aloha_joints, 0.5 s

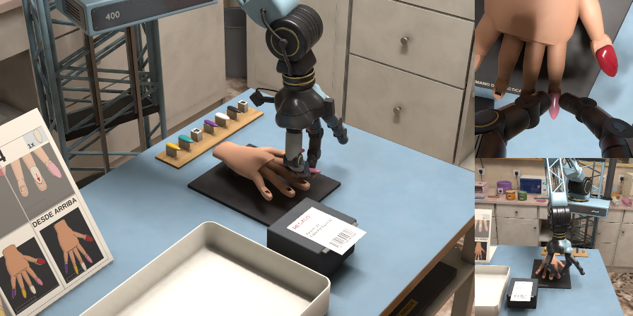R joints 19 48 32 99 -34 37 -89, 771 60 888, 9 7 -99, -48 88 1, 7, tips 0 -15 174, 30 112 167, 0 16 177, -30 112 167. Torso joints 525. Camera 1778 -735 1751, -71 45 -55, 54 84 -2
[0.336, 0.832, 0.554, 1.735, -0.589, 0.639, -1.557, 0.05, 0.000, -0.015, 0.174, 0.030, 0.112, 0.167, 0.000, 0.016, 0.177, -0.030, 0.112, 0.167, 0.525]

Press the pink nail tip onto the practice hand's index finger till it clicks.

[0.372, 0.874, 0.594, 1.699, -0.554, 0.686, -1.613, 0.00, 0.000, -0.009, 0.172, 0.030, 0.111, 0.168, 0.000, 0.001, 0.172, -0.030, 0.111, 0.167, 0.525]
